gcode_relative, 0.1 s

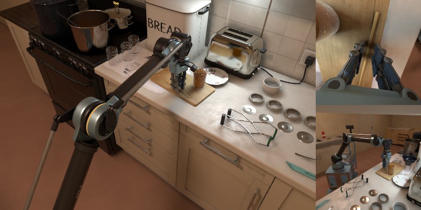R 792 691 44, 0 0 -100, -82 -57 0, 26. Camera 621 -323 858, 5 73 -68, 100 -8 -2

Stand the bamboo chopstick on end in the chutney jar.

G91 G1 X-0.3 Y0.8 Z-1.1 A0.0 B0.0 C0.0 S17.9
